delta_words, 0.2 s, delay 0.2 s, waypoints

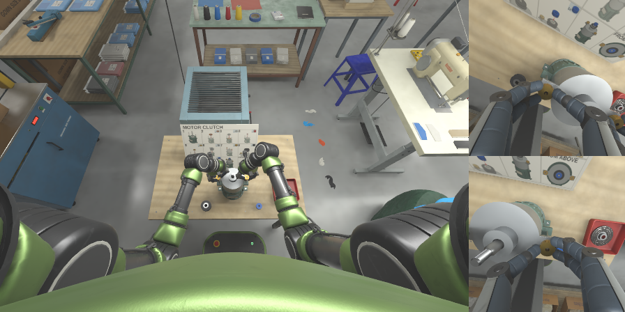R 62 882 333, 1 100 -1, 97 -1 26, 15, tips 0 -18 146, 12 14 146, -12 15 146. L -80 882 332, -1 100 0, 93 1 37, 14, tips 0 17 145, 12 -14 146, -12 -15 146. Base. Head 0 63. Camera 1824, 0 89 45, 100 0 0

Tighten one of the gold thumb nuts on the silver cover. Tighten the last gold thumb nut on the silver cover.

R right 0 tipaway 1 cw 57 close 15t500522490i500486494m500487494 L near 2 cw 57 close 14t500480491i500513494m500513495 B500500500
